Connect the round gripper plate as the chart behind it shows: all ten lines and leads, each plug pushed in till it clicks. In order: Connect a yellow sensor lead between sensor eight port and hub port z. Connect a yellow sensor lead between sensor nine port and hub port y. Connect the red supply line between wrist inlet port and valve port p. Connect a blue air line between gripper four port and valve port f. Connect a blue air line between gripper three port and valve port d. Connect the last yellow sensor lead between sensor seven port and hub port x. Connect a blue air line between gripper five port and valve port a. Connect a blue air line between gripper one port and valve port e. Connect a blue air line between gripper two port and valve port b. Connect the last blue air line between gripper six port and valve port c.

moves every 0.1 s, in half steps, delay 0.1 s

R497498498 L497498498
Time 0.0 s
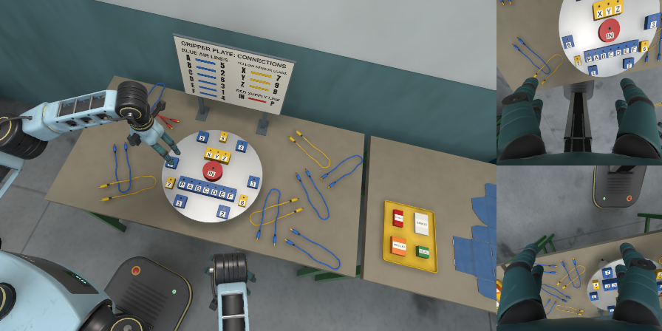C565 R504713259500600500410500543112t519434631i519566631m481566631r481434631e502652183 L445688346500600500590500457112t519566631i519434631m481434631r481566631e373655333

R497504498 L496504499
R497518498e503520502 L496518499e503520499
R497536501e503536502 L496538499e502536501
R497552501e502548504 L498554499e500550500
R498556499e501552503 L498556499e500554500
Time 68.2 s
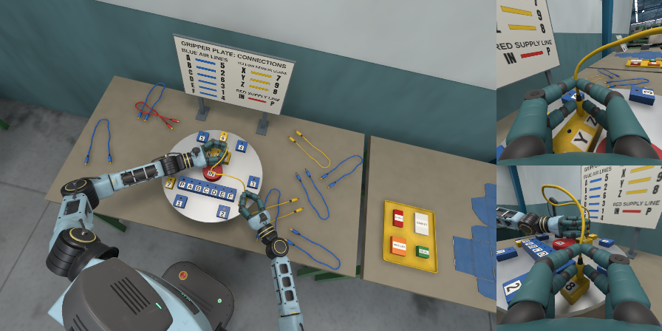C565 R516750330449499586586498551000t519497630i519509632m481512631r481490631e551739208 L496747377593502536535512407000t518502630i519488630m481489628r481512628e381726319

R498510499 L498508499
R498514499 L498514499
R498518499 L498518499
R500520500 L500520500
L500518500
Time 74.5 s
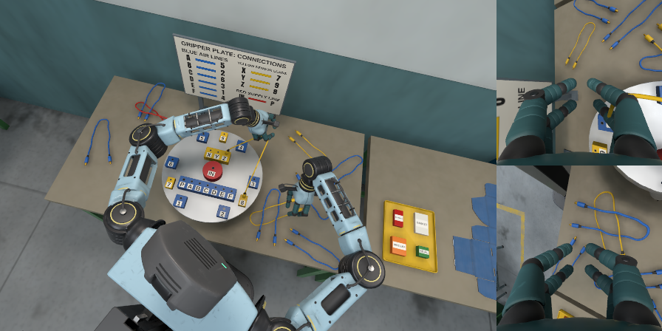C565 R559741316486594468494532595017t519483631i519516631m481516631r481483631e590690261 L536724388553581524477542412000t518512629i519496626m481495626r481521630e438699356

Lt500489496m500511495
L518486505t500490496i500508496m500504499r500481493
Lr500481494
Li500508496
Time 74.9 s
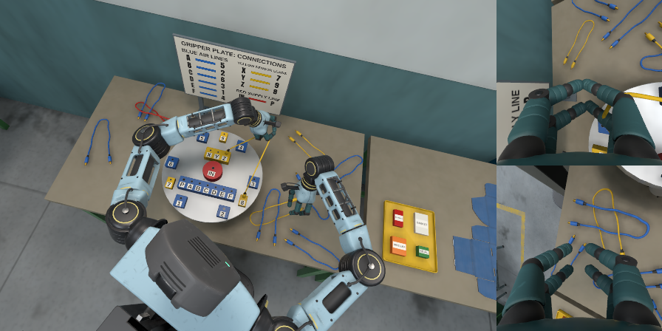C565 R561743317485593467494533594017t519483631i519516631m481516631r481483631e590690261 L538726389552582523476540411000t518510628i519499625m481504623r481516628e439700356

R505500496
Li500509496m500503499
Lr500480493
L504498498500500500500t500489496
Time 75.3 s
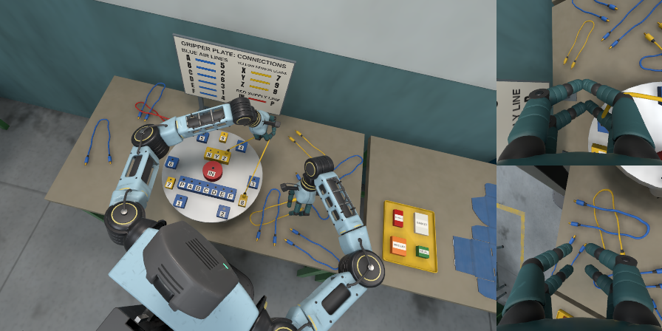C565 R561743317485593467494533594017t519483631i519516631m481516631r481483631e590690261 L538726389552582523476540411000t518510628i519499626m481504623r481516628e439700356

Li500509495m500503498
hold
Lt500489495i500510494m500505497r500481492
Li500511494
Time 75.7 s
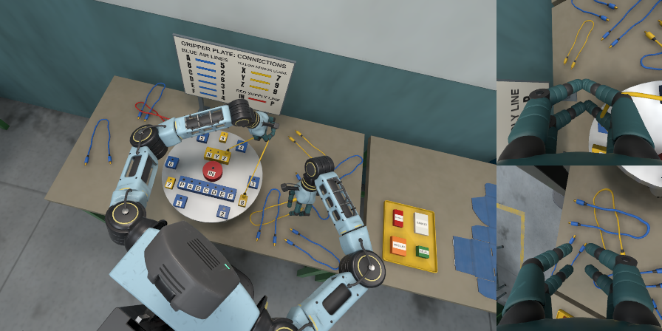C565 R562743317485593467494533594017t519483631i519516631m481516631r481483631e590690261 L538727389553582523475541412000t518509628i519498626m481503624r481514628e437700356

Lt500491497i500508496m500503499r500484494
Lt500494498i500503499m500497502r500489497
Lt500496499i500501500m500496503r500491498
Lt500497499i500499501m500494503r500494499
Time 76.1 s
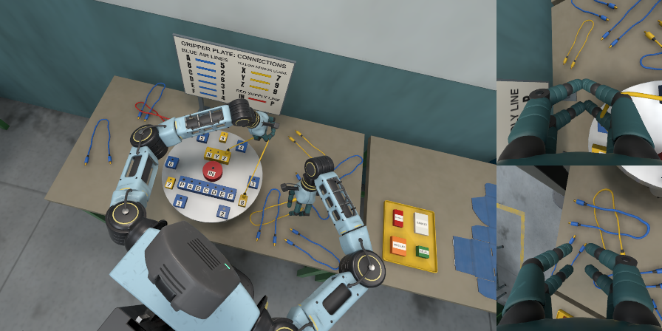C565 R562743317485593467494533594017t519483631i519516631m481516631r481483631e590690261 L537727389553582523475541412000t518509629i519497627m481501625r481514629e437700356

L508490498t500498500i500498501m500494503r500495500
Lt500499501i500496502m500494503r500497501
Lt500500501i500496502m500494503r500499501
Li500496502m500495502
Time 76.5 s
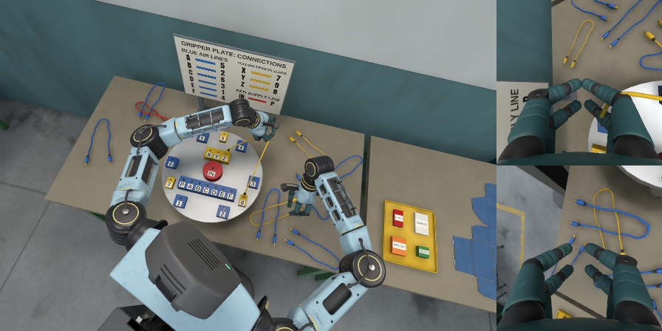C565 R562743317485593467494533594017t519483631i519516631m481516631r481483631e590690261 L538727389553582523475541412001t518511630i519494629m481494629r481517630e437700356

Li500496502r500498500
Lt500499500m500497501
Lr500498500
Lt500499500i500498500m500498501
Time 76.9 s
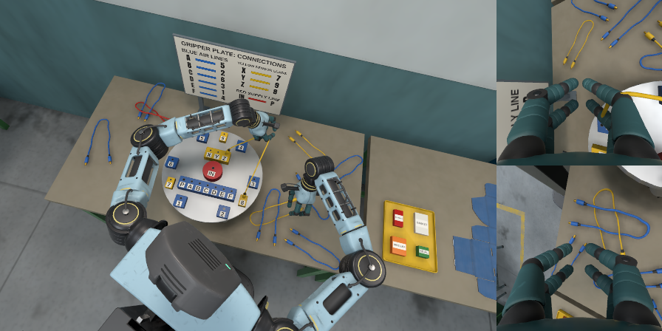C565 R562743317485593467494533594017t519483631i519516631m481516631r481483631e590690261 L538727389553582523475541412005t518512631i519491630m481491630r481519631e438700356

hold
hold
hold
Lt501504500i500494501m500493501
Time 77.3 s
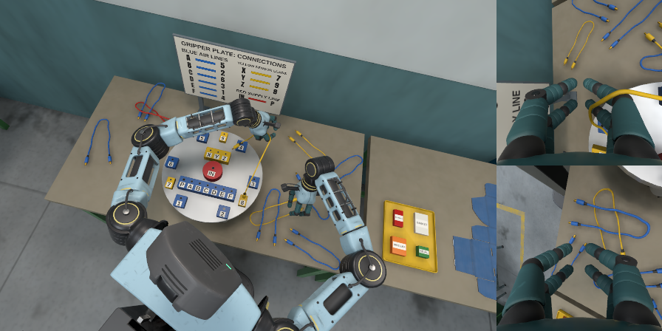C565 R562743317485593467494533594017t519483631i519516631m481516631r481483631e590690261 L539727389552582523476540412007t518513631i519489630m481490630r481517631e438700356

Lt501505500
Lt501505500
Lm500498500
hold
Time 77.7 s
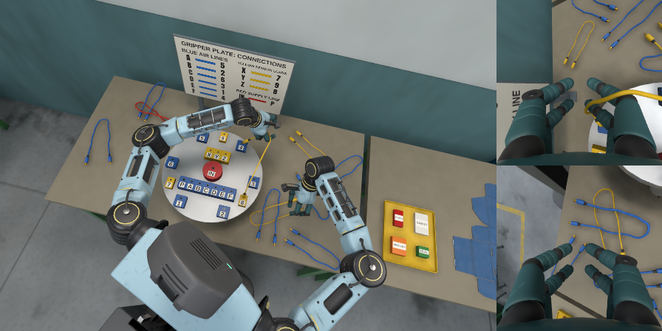C565 R562743317485593467494533594017t519483631i519516631m481516631r481483631e590690261 L539726389552582523476540412019t519519631i519484631m481483631r481516631e438700356

hold
Lt500499500r500500501
Lt499498500
hold
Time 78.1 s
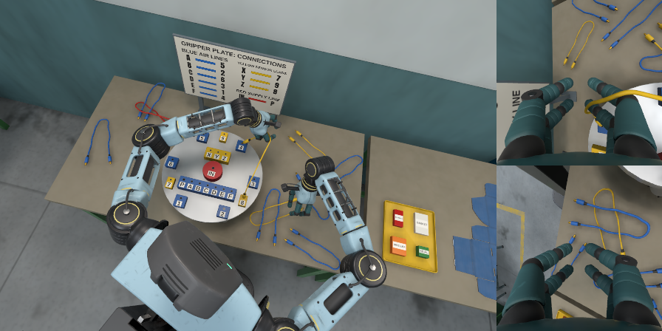C565 R562743317485593467494533594017t519483631i519516631m481516631r481483631e590690261 L539726389552582523476540411019t519519631i519484631m481484631r481517631e438700356

Lt499497500
hold
Lt500497499
hold
Lr500500499
Lt501498500
hold
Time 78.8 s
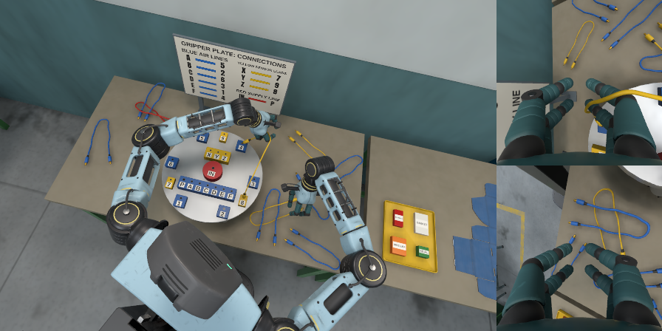C565 R562743317485593467494533594017t519483631i519516631m481516631r481483631e590690261 L538726389552582523476540412017t518517631i519484631m481484631r481517631e438700356

hold
hold
hold
hold
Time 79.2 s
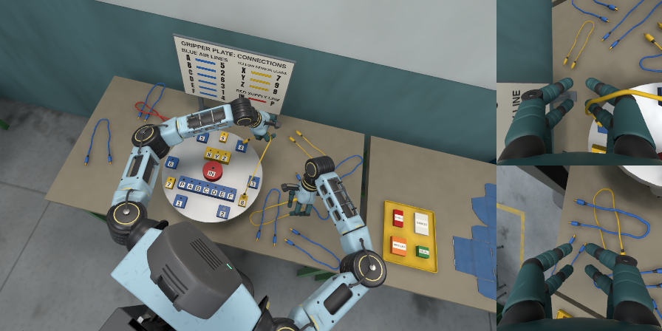C565 R562743317485593467494533594017t519483631i519516631m481516631r481483631e590690261 L538726389552582523476540412016t519516631i519484631m481484631r481517631e438700356

hold
Lt500499500
hold
hold
hold
hold
hold
Lt499499500
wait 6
Lt501499499
hold
hold
hold
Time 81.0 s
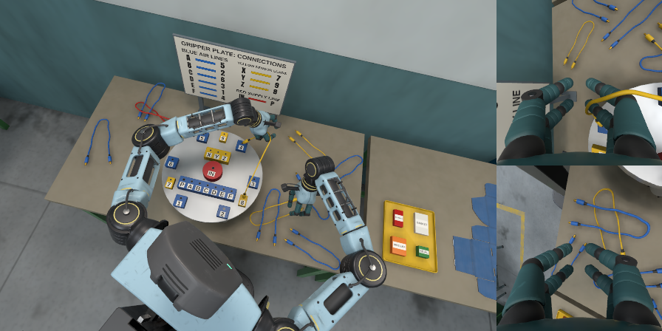C565 R562743317485593467494533594017t519483631i519516631m481516631r481483631e590690261 L539726389552582523476540412017t519517631i519484631m481484631r481517631e438700356

hold
hold
Lt500499500
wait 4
Lt500499501
hold
hold
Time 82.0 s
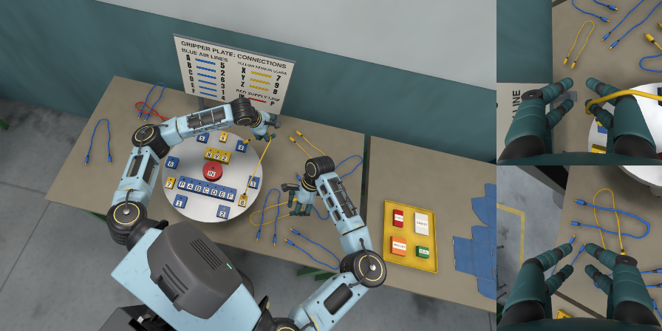C565 R562743317485593467494533594017t519483631i519516631m481516631r481483631e590690261 L539726389552582523476540411017t519517631i519484631m481484631r481517631e438700356

hold
hold
hold
Lt499498499
